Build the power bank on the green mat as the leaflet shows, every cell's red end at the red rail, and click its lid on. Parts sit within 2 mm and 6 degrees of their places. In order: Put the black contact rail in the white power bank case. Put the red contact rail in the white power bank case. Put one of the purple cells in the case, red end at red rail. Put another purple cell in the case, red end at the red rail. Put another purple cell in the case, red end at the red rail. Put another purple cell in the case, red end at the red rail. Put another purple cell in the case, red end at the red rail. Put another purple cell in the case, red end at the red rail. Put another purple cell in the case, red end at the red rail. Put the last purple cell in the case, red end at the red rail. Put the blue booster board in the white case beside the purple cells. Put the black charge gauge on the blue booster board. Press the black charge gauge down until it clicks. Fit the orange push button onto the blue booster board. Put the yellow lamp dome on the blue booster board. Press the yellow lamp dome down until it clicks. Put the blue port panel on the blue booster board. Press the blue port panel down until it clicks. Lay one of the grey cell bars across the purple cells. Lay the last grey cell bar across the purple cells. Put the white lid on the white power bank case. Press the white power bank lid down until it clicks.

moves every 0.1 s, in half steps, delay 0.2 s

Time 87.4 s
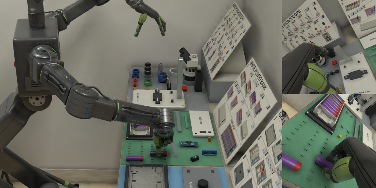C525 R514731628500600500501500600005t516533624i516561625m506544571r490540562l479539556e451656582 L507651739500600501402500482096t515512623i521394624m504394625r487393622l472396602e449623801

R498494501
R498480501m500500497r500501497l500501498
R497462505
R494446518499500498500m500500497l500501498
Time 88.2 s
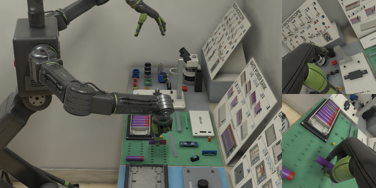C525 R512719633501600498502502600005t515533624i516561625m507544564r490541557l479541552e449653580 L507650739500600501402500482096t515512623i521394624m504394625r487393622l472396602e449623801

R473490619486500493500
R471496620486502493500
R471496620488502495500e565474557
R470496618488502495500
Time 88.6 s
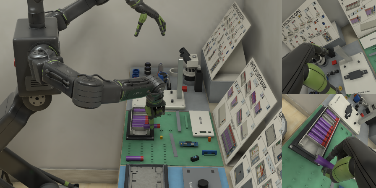C525 R507716657505599488502512599005t515533624i516562625m507545563r490543556l478542551e455649584 L507651739500600500402500482096t515512623i521394624m504394625r487393622l472396602e448623801

R472496614488502495500
R473498603490500495500
R475502593490500495500
R479506576e543488574
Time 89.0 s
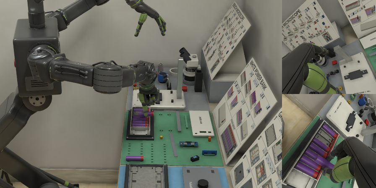C525 R501716682509597478504522598005t516533624i515562625m507545563r490543556l478542551e470644599 L507651740500600501402500482096t515512623i521394624m504394625r487393622l472396602e448623801

R483510563496502498500e532490562
R490516540497500497500
R493520522499500498500
R497512508
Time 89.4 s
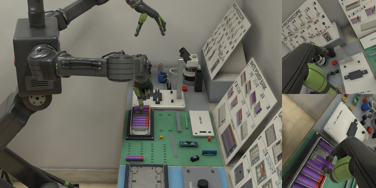C525 R497718697510596473505527596005t516533624i515562625m507545563r490543556l478542551e479641615 L507651740500600500402500482096t515512623i521394624m504394625r487393622l472396602e448623801

hold
hold
R497498500
R497500500
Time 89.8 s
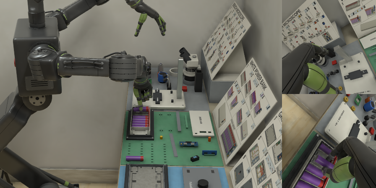C525 R496721699511596473505527596005t516533624i515562625m507545563r490543556l478542551e481642618 L507651740500600500402500482096t515512623i521394624m504394625r487393622l472396602e448623801

R496506498
R495510494498500501500
R493510495
R493506498500502503500
R497504500501500510500
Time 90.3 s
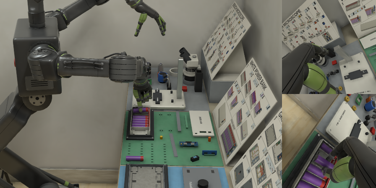C525 R496722698510596472505527596005t516533624i515562625m507545563r490543556l478542551e481643618 L507651740500600500402500482096t515512623i521394624m504394625r487393622l472396602e448623801

R501504502500500516500
R501502502500500516500
R500500500500500513500
R500500500501500507500
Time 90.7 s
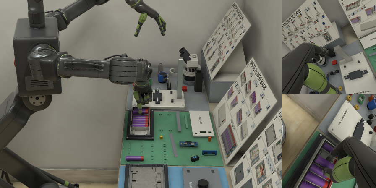C525 R496724698504596472503528596005t515533624i515562625m507545563r490543556l478542551e481645618 L507651740500600500402500482096t515512623i521394624m504394625r487393622l472396602e448623801

hold
hold
hold
hold
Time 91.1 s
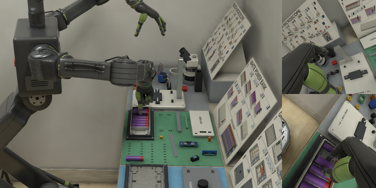C525 R496724698498596473502527596005t515533624i515562625m507545563r490543556l478542551e482647619 L507651740500600500402500482096t515512623i521394624m504394625r487393622l472396602e448623801

R499498498
R499498496
hold
hold
hold
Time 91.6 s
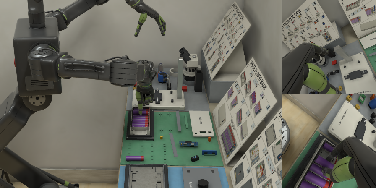C525 R496724698498596473502527596005t515533624i515562625m507545563r490543556l478542551e481647618 L507651740500600500402500482096t515512623i521394624m504394625r487393622l472396602e448623801

Rt500505499i501495499
Rt500499500i500499500
Rt500498500i500502500
R499494498t500497500i499503500
R499480490
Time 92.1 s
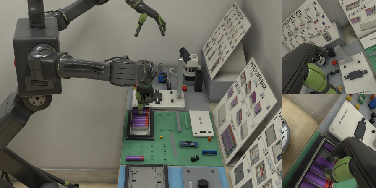C525 R496724698498596473502527596007t515532624i516562625m507545563r490543556l478542551e481647618 L507651740500600500402500482096t515512623i521394624m504394625r487393622l472396602e448623801

R496466477502500499500i500501500m500500501r500499501l500500501
R494466450504500499500t500499500m500499505r500498504l500499504e473486447
R493476422506500500500t500499500m500499504l500499503e456492422
R492486399508500501500m500499507r500498506l501498505e439508405
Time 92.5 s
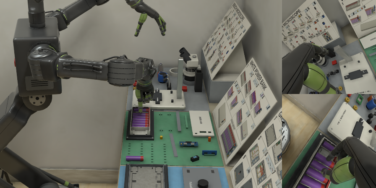C525 R496720694498596474502526596010t515530624i515565625m507545563r490543556l478542551e480645615 L507651740500600500402500482096t515512623i521394624m504394625r487393622l472396602e448623801

R491494386510500499500t500499500m499500504r500500504l500500503e424518399
R489498380513500500500m499501504r500500504l500501503e409518401
R488500379513500500500m500500502r500500502l500500502
R489498380511500501500m500500502r500500502
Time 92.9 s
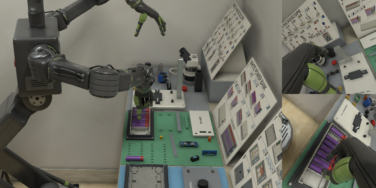C525 R495717672499598481502519598011t515529624i515565626m506544570r490541563l478540556e467646595 L507651739500600500402500482096t515512623i521394624m504394625r487393622l472396602e448623801

R490498382511498501500m500500502r500500502
R490498384510498499500m500500502l501500501
R490500387510500499500m500500502l501500501
R492502399510500499500
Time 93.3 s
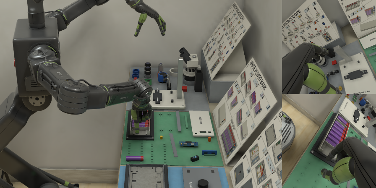C525 R493717646499600491501509600011t515528624i515565626m506544572r490541565l478540558e445651578 L507651739500600500402500482096t515512623i521394624m504394625r487393622l472396602e448623801

R491506410507500499500l500499501
R493514427506500500500r500499500
R494522444
R497528469
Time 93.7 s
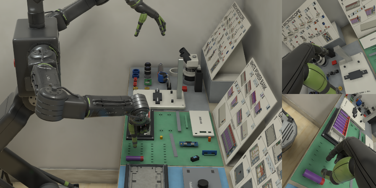C525 R491719624500600498502502600011t515528624i515565626m506544574r490541566l478539559e429653572 L507651739500600501402500482096t515512623i521394624m504394625r487393622l472396602e448623801

R497528487500500500500
R499518498
hold
hold
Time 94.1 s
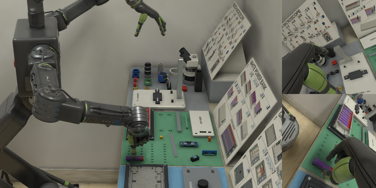C525 R491725618499600500502500600011t515528624i515565626m506544574r490540566l478539560e427654571 L507651739500600501402500482096t515512623i521394624m504394625r487393622l472396602e448623801

hold
hold
hold
R497496503
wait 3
R500510506502498499500
R501522507
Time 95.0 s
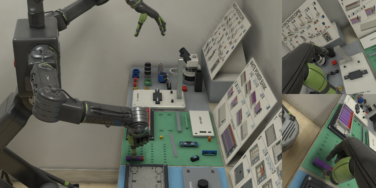C525 R491725619500600500502500600011t515528624i515565626m506544574r490540566l478539560e427654571 L507651739500600501402500482096t515512623i521394624m504394625r487393622l472396602e448623801

R501524504
R500516503
R498508504
hold
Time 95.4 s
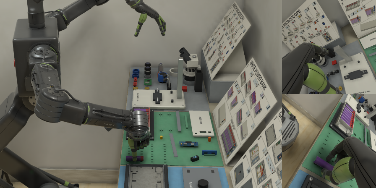C525 R492729619500600500501500600011t515528624i515565626m506544574r490540566l478539560e429654572 L507651739500600501402500482096t515512623i521394624m504394625r487393622l472396602e448623801

hold
hold
Rt500505500i500495500
hold
Rt500505500i500494500
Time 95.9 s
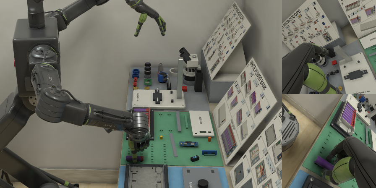C525 R492730620500600500501500600011t515528624i515565626m506544574r490540566l478539560e430654572 L507651739500600501402500482096t515512623i521394624m504394625r487393622l472396602e448623801

R497498500t500501499i500497499
Rt501506498i501493498m500500499r500500499l501500499
Rt501510497i502490496m500500497r500500497l501500497
Rt501512497i502489496
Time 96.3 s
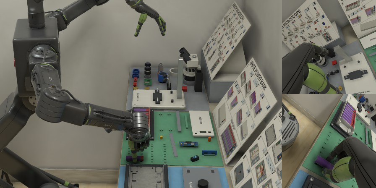C525 R491730620500600501501499600007t515531625i515562626m506544574r490540566l478539560e430654572 L507651739500600501402500482096t515512623i521394624m504394625r487393622l472396602e448623801

Rm500500497r500500497l501501497
Rm500500497r500500497l501501497
Rm500500497
Rm500500497r500500497l500500498
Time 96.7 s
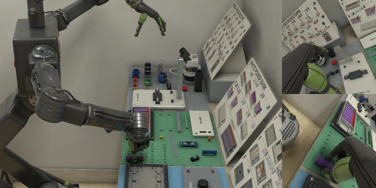C525 R491731619500600501501499600005t515532624i516560625m506544571r490540563l479539557e430654572 L507651739500600501402500482096t515512623i521394624m504394625r487393622l472396602e448623801

R498488501
R498472501m500500497r500501497l500500498
R499454511
R499440527
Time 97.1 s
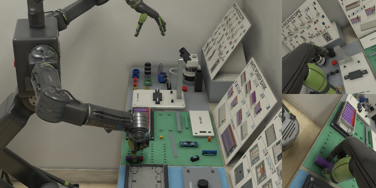C525 R491730619500600500501500600005t515532624i516560625m507544568r490540559l479540554e429654572 L507651739500600501402500482096t515512623i521394624m504394625r487393622l472396602e448623801

R500442552500500497500m500500497r500501499l500501499
R504456584
R506472608499500496500e543492510
R507486615500500494500m500501499r499501499l500501499e557488520 Le502500499
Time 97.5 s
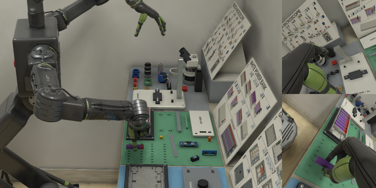C525 R492719625501600501501499600005t515532624i516560625m507544565r490541557l479540552e428653572 L507651739500600501402500482096t515512623i521394624m504394625r487393622l472396602e448623801

R507496618500500494500e566488525
R505498620500500494500e574490534
R504498621500500494500e579490540
R504496621502502493500e581486551
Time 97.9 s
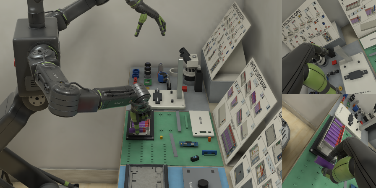C525 R494716649504600500501500600006t515532624i516560625m507545562r490542556l478542551e440651576 L507651740500600501402500482096t515512623i521394624m504394625r487393622l472396602e448623801

R505496620502502493500e582482558
R506498617500500494500e582486567
R505498610500500494500e577486576
R504500600500500494500
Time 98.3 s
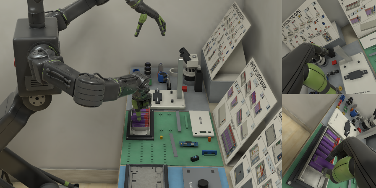C525 R495716675508600500502500600006t515532624i516560625m507545562r490542556l478542551e458648587 L507651739500600501402500482096t515512623i521394624m504394625r487393622l472396602e449623801

R504502584
R503506571502500496500
R500514552
R501520531t502512496i501490497r500501499
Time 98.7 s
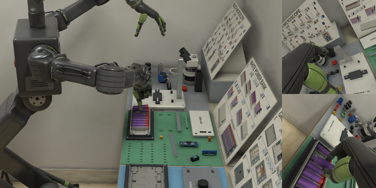C525 R496716696511599500501500600006t515532624i516560625m507545562r490542556l478542551e473646603 L507651740500600501402500482096t515512623i521394624m504394625r487393622l472396602e448623801

R499518514
hold
hold
hold
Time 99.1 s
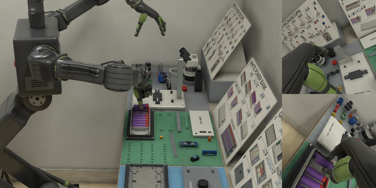C525 R496720704512599500501500600006t515532624i515561625m507545562r490543556l478542551e478648610 L507651740500600500402500482096t515512623i521394624m504394625r487393622l472396602e448623801

hold
hold
R499500498
hold
hold
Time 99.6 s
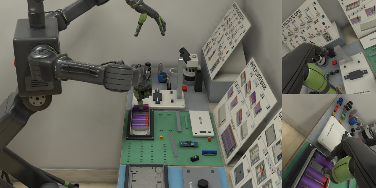C525 R496720704512599500501499600005t515533624i515561625m507545562r490543556l478542551e478648610 L507651740500600500402500482096t515512623i521394624m504394625r487393622l472396602e448623801

hold
R496504495499502498500
R493512492
R490508495
R493502498e500498500
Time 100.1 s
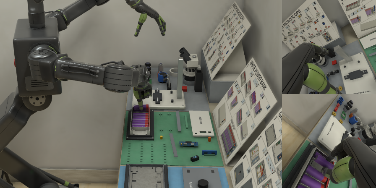C525 R496721704512599500502500600005t515533624i515561625m507545562r490543556l478542551e477648610 L507651740500600500402500482096t515512623i521394624m504394625r487393622l472396602e448623801

R497498500501500507500e502496506
R501500502500500516500e505500509
R501502502502500517500
R501500502500500513500
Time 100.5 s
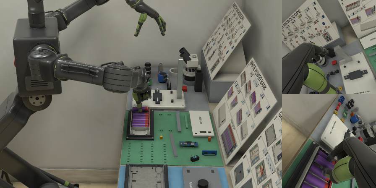C525 R496723703510599500502500600005t515533624i515561625m507545562r490543556l478542551e477648610 L507651739500600500402500482096t515512623i521394624m504394625r487393622l472396602e448623801

hold
R498498501500500503500
R497498500
hold
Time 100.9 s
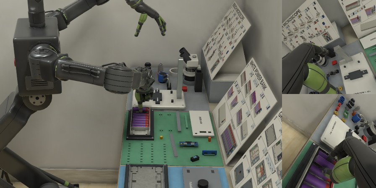C525 R496723703501600500502500600005t515533624i515561625m507545562r490543556l478542551e478649610 L507651740500600500402500482096t515512623i521394624m504394625r487393622l472396602e448623801

Rt500508498i501491498
Rt500503499i500497499
Rt500499500i500501500
Rt500497500i500503500
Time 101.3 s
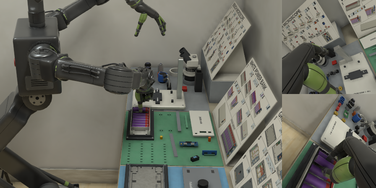C525 R496723703500600500502500600006t515533624i515561626m507545562r490543556l478542551e478650610 L507651740500600500402500482096t515512623i521394624m504394625r487393622l472396602e448623801

R498494501
R500486497
R503476495m500500502r500499502l500499501
R513474484t500499500m500498507r500498506l501498505
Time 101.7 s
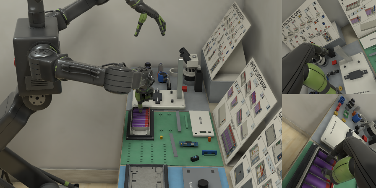C525 R496723703500600500502500600009t515530624i515564626m507545562r490543556l478542551e478650610 L507651740500600500402500482096t515512623i521394624m504394625r487393622l472396602e448623801

R517478474i500501500m500499505r500499504l500499504
R520484472m500499507r500498504l501498504
R519490476m500500505r500499505l501498503
R511496485m499500505l501499503
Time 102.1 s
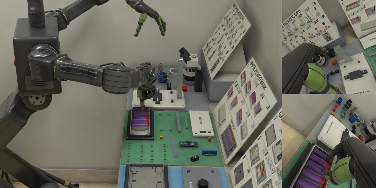C525 R498718700500600500502500600010t515529624i515565626m507544568r490541560l478540555e476649607 L507651740500600500402500482096t515512623i521394624m504394625r487393622l472396602e448623801

Rt500499501r500501503
Rl500500501
Rm500500501r500500501l500500501
hold
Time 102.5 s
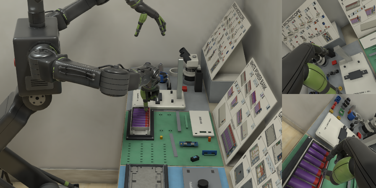C525 R502717696500600500502500600011t515528624i515566626m506544573r490540565l479539558e475649605 L507651740500600500402500482096t515512623i521394624m504394625r487393622l472396602e448623801

Rl500501501
Rt500499500i499502500
Rt500491502i499512502
Rt500477501i499526501
Rt500466499i500533498
Rt501469497i501527496
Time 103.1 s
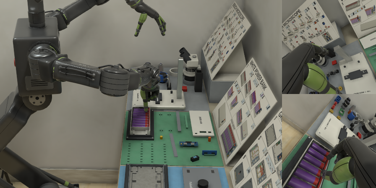C525 R501717696500600500502500600016t514526625i515569627m506544574r490540566l478539559e475649605 L507651740500600501402500482096t515512623i521394624m504394625r487393622l472396602e448623801

hold
hold
hold
hold
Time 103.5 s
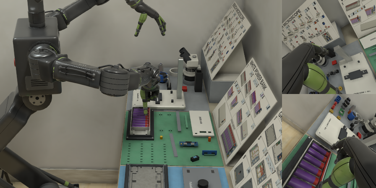C525 R501717696500600500502500600070t515489623i515605624m506544574r490540566l478539560e475649605 L507651740500600500402500482096t515512623i521394624m504394625r487393622l472396602e448623801

R506498489t500515501i500489501
R516498478t500517500i500489502
R522498468t500514497i500487500
R527498461t500510491i500488490
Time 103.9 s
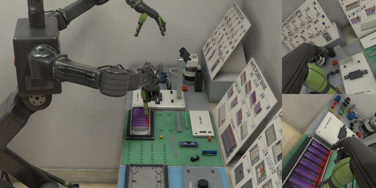C525 R503717695500600500502500600060t515496624i515598625m506544574r490540566l478539560e474649605 L507651740500600500402500482096t515512623i521394624m504394625r487393622l472396602e448623801

R536498453t501511484i500488487e488504484 Le500502500
R542498448t501510486i501489484e488506484
R545498442503500500500t500511491i501490491e488510484
R547498438t500503497i501492496
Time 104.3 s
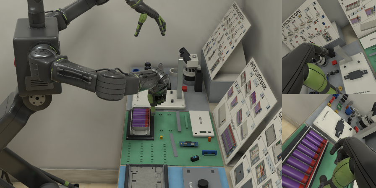C525 R510717686500600500502500600034t517513612i516581614m506544574r490540566l478539560e472651601 L507651739500600500402500482096t515512623i521394624m504394625r487393622l472396602e448623801

R550498433t500505499i500497499
R550498436t500501500i500499499
R550498436500500500500t500504499i500497498m500500498r500501498l501500498
R550498436t500498500i500499500m501500500r500501500l501500500
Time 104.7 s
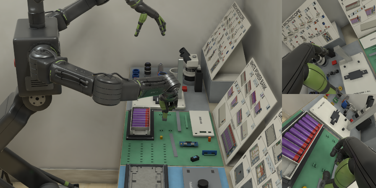C525 R521718672500600502502498600023t517520606i517573608m506544574r490540566l478539560e469653598 L507651739500600501402500482096t515512623i521394624m504394625r487393622l472396602e448623801

R547498438500498500500t500500499i500497500m500500499r500500499l500500499e512504514
R545498442t500499500i500501501m500500501r500500501l500500501
R542502448502500499500t500503500i500498500
R538508452t500501501i500501501r500500501
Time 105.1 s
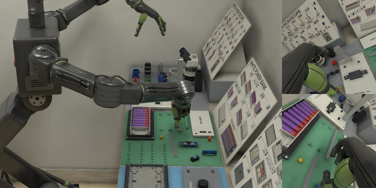C525 R533718658500600503501497600021t516521606i517570607m506544573r490540565l479539559e470656599 L507651739500600501402500482096t515512623i521394624m504394625r487393622l472396602e448623801

R531512460500500500500i500501500
R525518468
R516524478
R509526487
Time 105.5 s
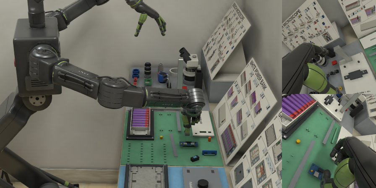C525 R541720648500600504501496600020t516522607i517571608m506544574r490540566l479539559e473658603 L507651739500600501402500482096t515512623i521394624m504394625r487393622l472396602e448623801

R503524495
R499520498
hold
R498500501
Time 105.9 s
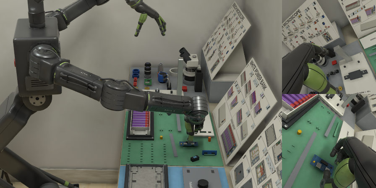C525 R543726645500600504501496600021t516522607i517572607m506544574r490540566l479539559e475662607 L507651739500600501402500482096t515512623i521394624m504394625r487393622l472396602e448623801

hold
R497498503
R497500503
R498512504
R501524507
